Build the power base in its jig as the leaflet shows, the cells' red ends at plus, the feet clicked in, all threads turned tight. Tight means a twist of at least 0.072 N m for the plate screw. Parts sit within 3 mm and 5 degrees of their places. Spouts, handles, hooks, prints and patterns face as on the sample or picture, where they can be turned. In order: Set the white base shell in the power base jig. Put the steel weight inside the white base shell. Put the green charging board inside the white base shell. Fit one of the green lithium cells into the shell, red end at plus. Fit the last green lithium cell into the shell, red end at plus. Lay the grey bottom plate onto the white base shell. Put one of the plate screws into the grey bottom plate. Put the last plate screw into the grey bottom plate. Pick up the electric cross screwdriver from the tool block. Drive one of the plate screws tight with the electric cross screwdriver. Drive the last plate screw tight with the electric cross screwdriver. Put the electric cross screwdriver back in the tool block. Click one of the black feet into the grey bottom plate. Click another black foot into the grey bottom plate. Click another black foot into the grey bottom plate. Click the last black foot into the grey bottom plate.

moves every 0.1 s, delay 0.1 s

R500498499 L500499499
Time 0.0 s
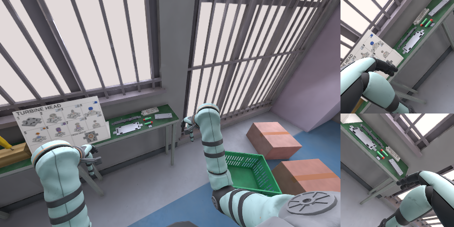C540 R519613353500600500465500594081t513490603i520589604m505590605e546622285 L423614314500600499535500406081t513510603i520411604m505410605e442622243 E480537

hold
Ri501500500
Rm501500500
Ri502500500m502500500
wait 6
Li501500500
Lm501500500
Li502500500m502500500
hold
hold
hold
hold
R499498497500498500500 L499497497500502500500
R497494491500486500500e520498506 L495494491500514500500e482501498
R495490484501473500500e539494512 L490490485501526500500e463502495
R493488480500466500500e535492513 L487487481501533500500e449499493
R492487478499463500500e524490513 L486485480500537500500e431492487
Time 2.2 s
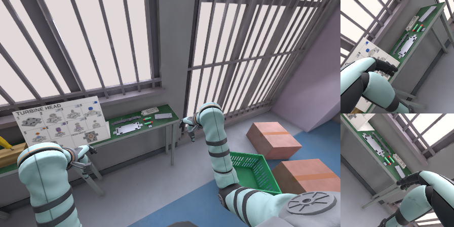C540 R517611349500600501441500581081t513490603i520589604m505590605e557620289 L420611310500600500509500400081t513510603i520411604m505411605e429623240 E480537

R492486478499462500500e520489513 L485485479500538499500e419483480
R492487478500463501500e525485516 L485486478499537499500e425477478
R493488480500466501500e527483517 L487488480499534499500e444476483
R495489483499470500500e519483516 L489488483500529499500e464480489
R498493489499482500500 L494491490500517499500
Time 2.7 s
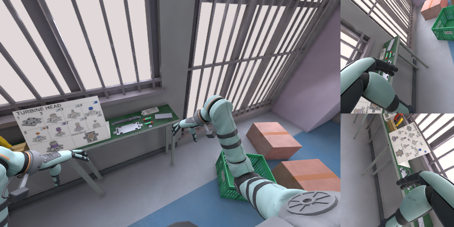C540 R513605338500600501404500527081t513490603i520589604m505590605e570612297 L413605299499600500445500417081t513510603i520411604m505411605e396612231 E480537

R500497496499494501500
hold
hold
hold
hold
R501498498 L501498498
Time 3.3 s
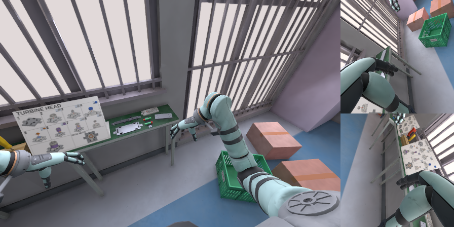C540 R513604336500600500401500516081t513490603i520589604m505590605e570612298 L412604298500600500437500422081t513510603i520411604m505411605e394611231 E480537

R501497498
hold
hold
hold
B502500500
B509499501
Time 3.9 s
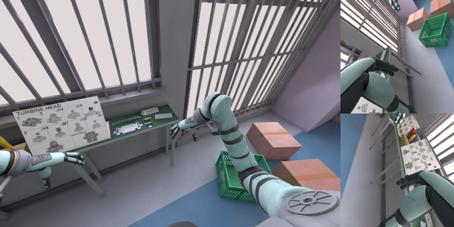C540 R513604336500600500401500516081t513490603i520589604m505590605e571611298 L412604298500600500437500422081t513510603i520411604m505411605e394611231 E480537

B518498502
B527497503
R499501504 B536496504
B544495504
B551494505
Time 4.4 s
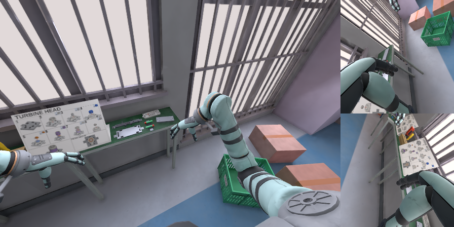C539 R512603337500600500401500516081t513490603i520589604m505590605e569611302 L412604298500600500437500422081t513510603i520411604m505411605e393611235 E480537

B556494506
B560494506
B563493506
B565493507
B566493507
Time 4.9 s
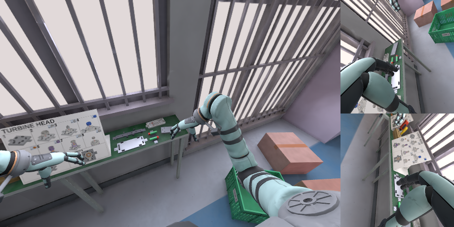C540 R513604336500600500401500516081t513490603i520589604m505590605e569611302 L412604298500600500437500422081t513510603i520411604m505410605e393611235 E480537

B564493507
L500498498 B560493506
B557494506
B552494506
B544495505
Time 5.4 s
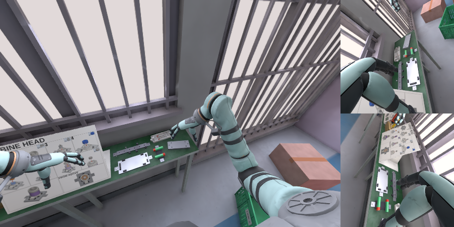C540 R513604335500600500401500516081t513490603i520589604m505590605e570611300 L412604297500600500437500422081t513510603i520411604m505410605e393611232 E480537

B537496504
B529497503
B520498502
B510499501
hold
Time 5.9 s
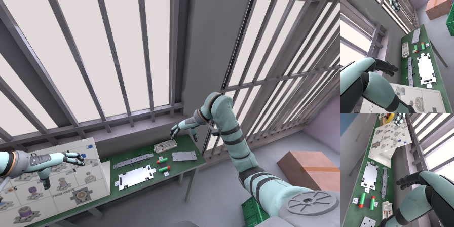C540 R513604335500600500401500516081t513490603i520589604m505590605e572611296 L413604297500600500437500422081t513510603i520411604m505410605e394611229 E480537

hold
hold
hold
hold
hold
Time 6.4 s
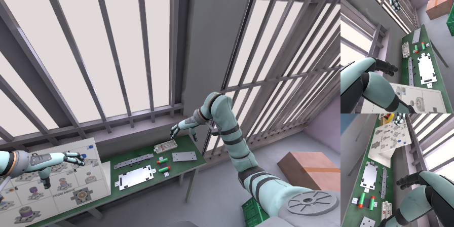C540 R513603336500600500401500516081t513490603i520589604m505590605e570611299 L412604298500600500437500422081t513510603i520411604m505411605e394611231 E480537

hold
hold
hold
hold
R500501500e508497502 L500501500e492497496
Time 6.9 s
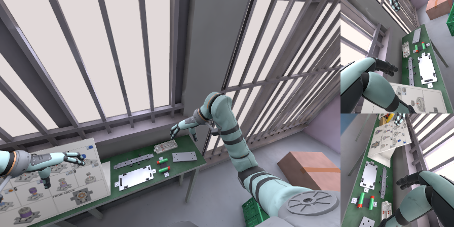C540 R513604336500600500401500516081t513490603i520589604m505590605e571611298 L412604298500600500437500422081t513510603i520411604m505410605e394611231 E480537

R500506500e528491507 L500506500e475490487
R500513499e540488510 L500513499e464488481
R501520499e539490510 L500520499e464489482
R501525500e534492508 L500525499e469492484
R500525500e527495507 L500525499500500499500e475495487
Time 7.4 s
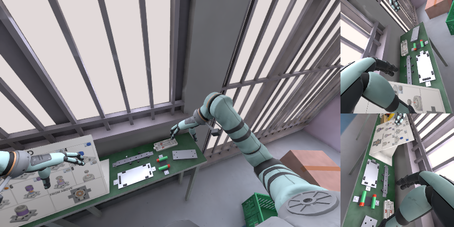C541 R513605334500600500401500516081t513490603i520589604m505590605e589600300 L413605296500600500437499422081t513510603i520411604m505410605e379599220 E480537

R500520499499500501500e519498507 L500521499e481498492
R501517499e515500507 L500517499e485500496
R501517499500500500500e513501507 L500517499e486501497
R500519499e511502507 L501518499e487501497
R500518499e510502507 L500518499e488501498
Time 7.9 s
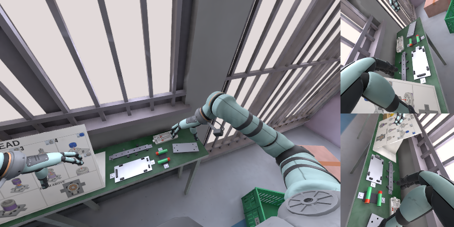C543 R515604329500600499401500516081t513490603i520589604m505590605e600587299 L415604291500600499437500422081t513510603i520411604m505410605e372586212 E480537

R501517499e510500507 L500517499e488499499
R501518499e511497507 L501518499e488497499
R501516498e510494507 L501516499e488494499
R501509498e509491507 L500509498e489490500
R501502499501500501500e506487505 L500502498501500500500e492486499
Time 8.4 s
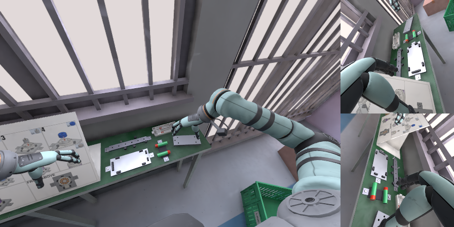C545 R518601323500600499401500517081t513490603i520589604m505590605e608571296 L417601285500600499437500422081t513510603i520411604m505410605e367570205 E480537

R500498499e503490502 Le497490500
hold
hold
hold
E501501
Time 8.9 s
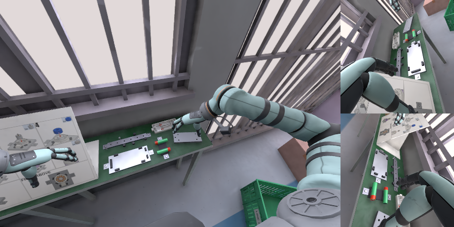C546 R518599322499600500401499517081t513490603i520589604m505590605e609566296 L418599284500600500437500422081t513510603i520411604m505411605e367565204 E480537

E516507
E545519
E578533
E601543
E606546
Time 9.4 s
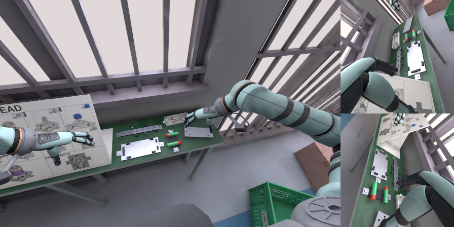C552 R537597317499600500407499537081t513490603i520589604m505590605e621564272 L431597300500600500422500437081t513510603i520411604m505411605e365563232 E492542

L500499499 E591539
E559526
hold
hold
hold
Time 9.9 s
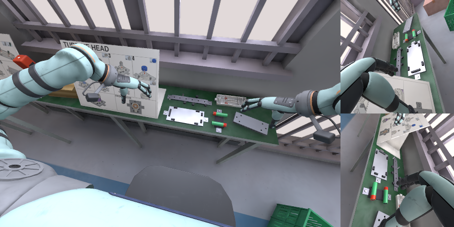C561 R567594298500600500427499568081t513490603i520589604m505590605e629561226 L462594322500600500405500470081t513510603i520411604m505411605e376560283 E514552

hold
hold
hold
R500505508500506500500t500502501i500495501m500498500
R501513520500513500500t500504501i500492501m500495500
R502520532500521500500t500505501
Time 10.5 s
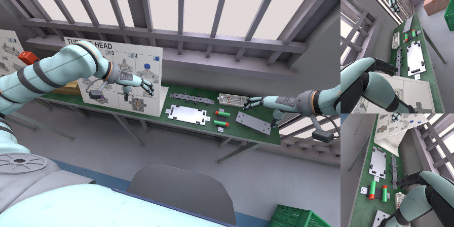C561 R568597302499600500434500575081t513491604i520584605m505588605e628563228 L463594322500600500404500471081t513510603i520411604m505410605e376560284 E514552

R502526541500527500500t500505501m500495500
R502530547500531500500m500495500e480533533
R502531548500532499500t500503500e474535535
R502528544501529499500t500501500m500499500
R503525538502526499500t500507501i500495500m500496500
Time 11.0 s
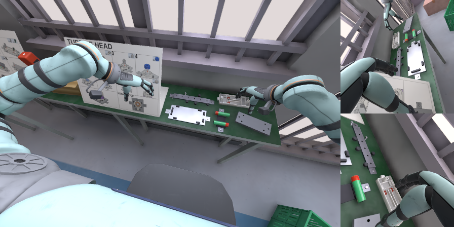C561 R569613327499600499483501599071t513497605i520581605m505581605e617579245 L463594322500600500404500471081t513510603i520411604m505410605e376560284 E514552

R504522531501523499500t500499499i500501500m500499500
R504520525501519499500t500504500i500498500m500497500
R504517520501516500500t500498499i500503500m500502500
R504514515501513500500
R502507509501507499500i500502500
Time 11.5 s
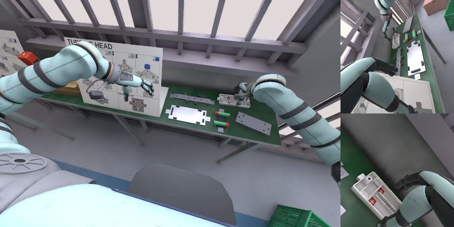C561 R571624341499600499517501599069t513499605i520581605m505580605e607587254 L463594322500600500404500471081t513510603i520411604m505411605e376560284 E514552

hold
hold
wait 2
R501499499
hold
hold
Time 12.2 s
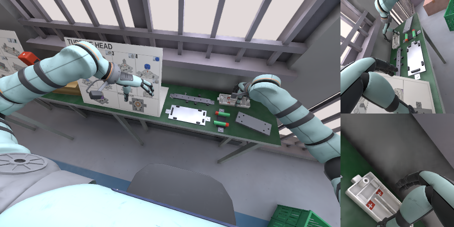C561 R572625341500600500518500598071t513498604i520581605m505581605e606587254 L463594322500600500404500471081t513510603i520411604m505410605e376560284 E514552

R501498499
hold
hold
R501505500
R501511500
R501513499
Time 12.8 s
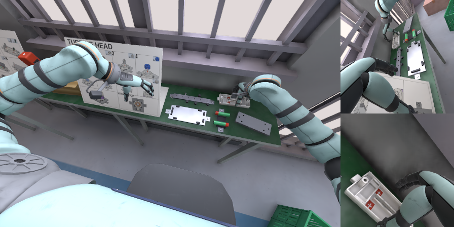C561 R572627342500600500518500598071t513498604i520581605m505581605e605588254 L463594322500600500404500471081t513510603i520411604m505410605e376560284 E514552

R500511499
R501506499
R500501498
R500499498
hold
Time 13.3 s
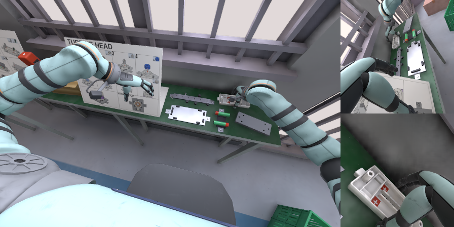C561 R572631342500600500518500598071t513498604i520581605m505581605e605589253 L463594322500600500404500471081t513510603i520411604m505411605e376560284 E514552

Rt500503500i500498500m500497500
Rt500505500i500495500m500495500
Rt500505500m500495500
Rt500505500i500496500m500495500
Rt500505500i500495500m500495500
Rt500505500i500495500m500495500
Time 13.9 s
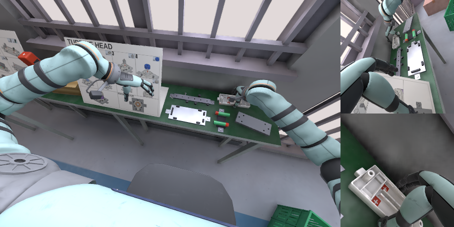C561 R572631342500600500518500598058t513504604i520575605m505574605e605589253 L463594322500600500404500471081t513510603i520411604m505411605e376560284 E514552

Rt500505500i500495500m500495500
Rt500501500i501500500m500499500
Rt500506500i500498500m500498500
Rt500512500i500496500m500496499
Rt500516499i499493500m500494499
Rt500514499m500493499
Rt501514499i499492500m500492499
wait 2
R499489496500496500500
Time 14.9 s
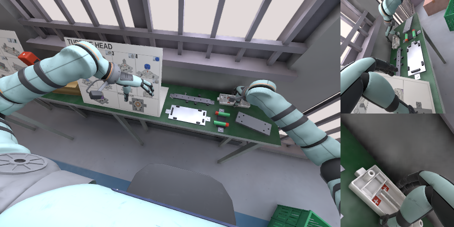C561 R572631342500600500518500598053t513507605i520573605m505573605e605589253 L463594322500600500404500471081t513510603i520411604m505410605e376560284 E514552

R498478492500490500500
R496473484500479501500
R493473477500468501500
R487473478500463500500
R481473484500462500500
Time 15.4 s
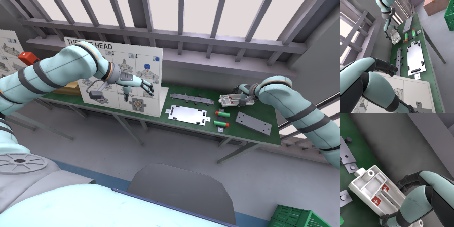C561 R569620334500600500481500598053t513507605i520573605m505573605e614580249 L463594322500600500404500471081t513510603i520411604m505411605e376560284 E514552

R474473490499462501500
R470473493499462501500
R469474494500462500500
R468476494500462501500e486493526
R468480494499462501500e482496529
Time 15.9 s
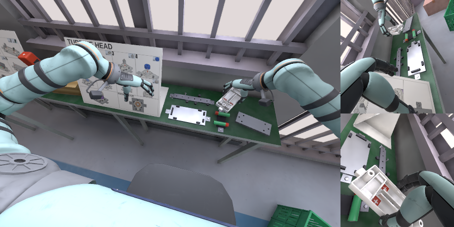C561 R555606329501600500421501561053t513507605i520573605m505573605e612573258 L463594322500600500404500471081t513510603i520411604m505410605e376560284 E514552

R469485494499462500500e478496530
R469491495500463500500e475497530
R469497495500463501500
R469503494500463500500
R469508494500463500500
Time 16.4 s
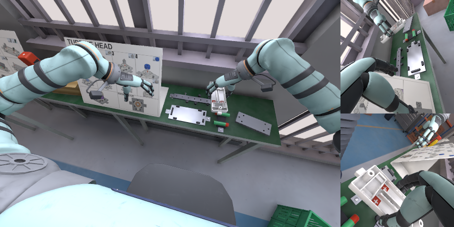C561 R537602327500600500400500494053t513507605i520573605m505573605e599571274 L463594322500600500404500471081t513510603i520411604m505411605e376560284 E514552

R469514494500463500500
R470518494500463500500
R470520494500463500500
R471522493500463500500
R475524494501464500500
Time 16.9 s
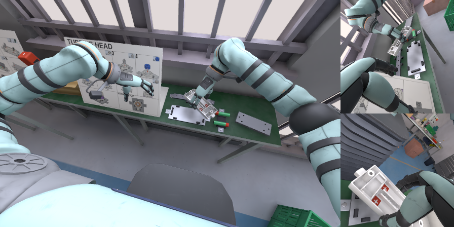C561 R520612324500600500429500429053t513507605i520573605m505573605e575572285 L463594322500600500404500471081t513510603i520411604m505410605e376560283 E514552

R480525495501465500500
R488523496501470500500
R495519497501477500500
R499510498501487500500
hold
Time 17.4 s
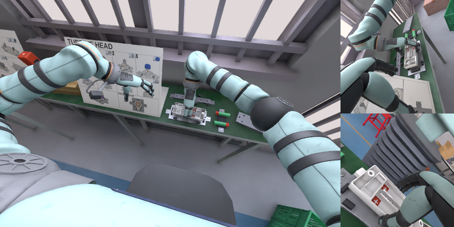C561 R513625322500600500477500403053t513507605i520573605m505573605e558573288 L463594322500600500404500471081t513510603i520411604m505411605e377560283 E514552

R501498499
hold
R500499499
R500502499500501499500
R499506499
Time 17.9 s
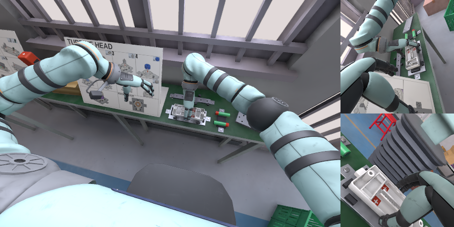C561 R513625322500600500478500402053t513507605i520573605m505573605e557573288 L463594322500600500404500471081t513510603i520411604m505410605e376560284 E514552

R499507499500500499500
R501506498
R501503498
hold
hold
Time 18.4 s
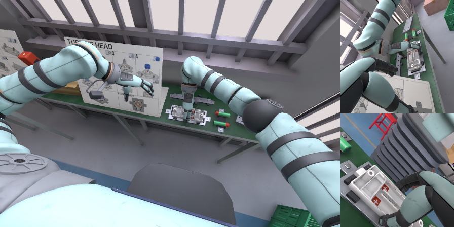C561 R512629323501600500478500402053t513507605i520573605m505572605e555574287 L463594322500600500404500471081t513510603i520411604m505410605e376560284 E514552

hold
Rt500507500i500496500m500496500
Rt500499500i500499500m500499500
Ri500501500m500501500
Rt500499500i500502500m500502500
Rt500499500i500503500m500503500
Rt500498500i500503500m500503500
Rt500492500i500507500m500507500
Rt500493500
hold
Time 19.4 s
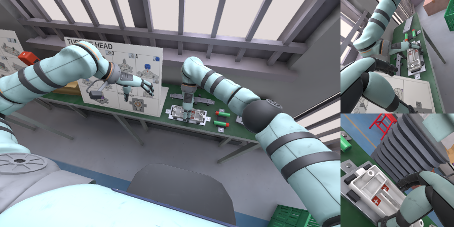C561 R512629322501600500478501403069t513498605i520580606m505580605e555574287 L463594322500600500404500471081t513510603i520411604m505411605e376560284 E514552

hold
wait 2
R501488498500503500500
R501476498500508500500
R503467498500519501500
R507462497500530501500
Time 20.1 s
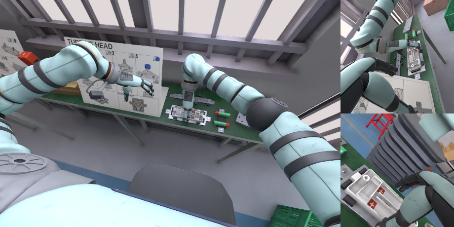C561 R512622322502600500469501405072t513497605i520581605m505581605e562572288 L463594322501600500404501471081t513510603i520411604m505410605e376560283 E514552

R518467492500535501500
R529474487500537501500
R536480483499537501500e559510472
R540484482499536501500
R541486482499536500500
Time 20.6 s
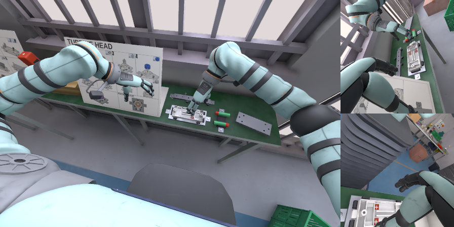C561 R525608317501600500416501445072t513497605i520581605m505581605e593574276 L463594322501600500404501471081t513510603i520411604m505411605e376560283 E514552

R541486481499537500500
R541486481500536501500
R541486481500535501500
R541486482499536500500e535489450
R540486482499536500500e530485450
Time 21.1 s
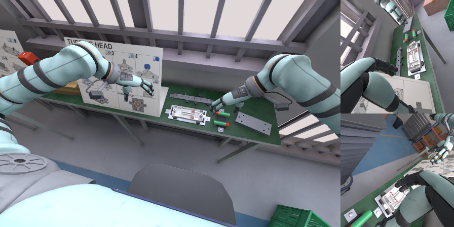C561 R548601307500600500401500512072t513497605i520581605m505581605e619570250 L463594322501600500404501471081t513510603i520411604m505411605e376560284 E514552

R539486482500535500500e527479449
R537487483500532500500e521475452
R529489487500526500500e514477462
R520492491500518500500
R510495495499509500500
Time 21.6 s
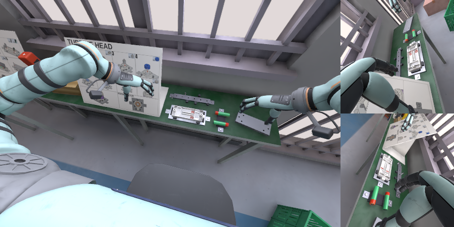C561 R567594299500600500424500565072t513497605i520581605m505581605e629558226 L463594322500600500404500471081t513510603i520411604m505410605e376560284 E514552

hold
hold
hold
hold
R500499498 B500504500
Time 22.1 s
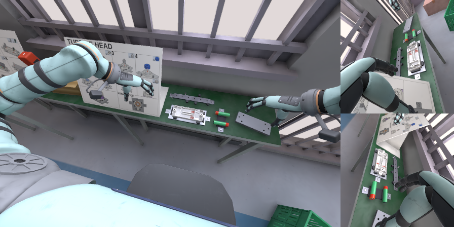C561 R568594299500600499427500569072t513497605i520581605m505581605e629557225 L463594322500600500404500471081t513510603i520411604m505411605e376560284 E514552

B499511500
B499518500
B498525500
B498533500
B497539501
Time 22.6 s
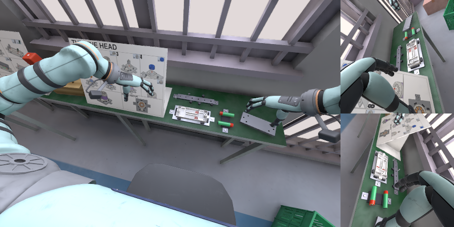C561 R568594299499600499427500569072t513497605i520581605m505581605e626557226 L462594322500600500404500471081t513510603i520411604m505410605e373560284 E514552

B497545501
B497551500
B496556500
B496560501
B496564501
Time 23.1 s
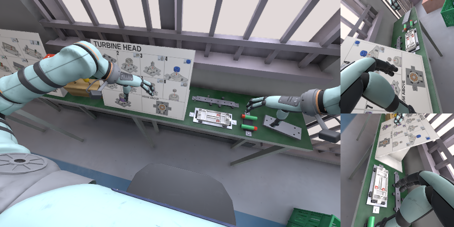C561 R568594299499600499427500569072t513497605i520581605m505581605e625557226 L463594322500600500404500471081t513510603i520411604m505411605e372560284 E514552

B495567500
B495569500
B495570501
B495570501
B495569500
